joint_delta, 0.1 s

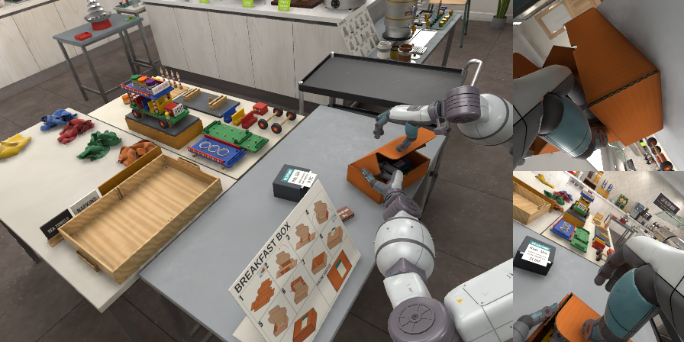R joints 81 4 -57 112 10 -97 50, 686 219 241, 29 9 -95, 92 27 30, 59, tips 21 19 153, 30 99 155, 5 99 154. L joints 50 67 -53 118 -61 -18 34, 721 262 105, 99 11 -8, -11 99 -1, 0, tips 21 -46 152, 27 -63 153, 6 -64 151. Torso joints 439. Base. Camera 29 1009 959, 70 -31 -64, -49 -87 -11

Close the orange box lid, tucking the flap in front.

R481511484489485531507501t500499501m500500500 L504502499502507499496500t503477491i501515493m500506497 B500500500
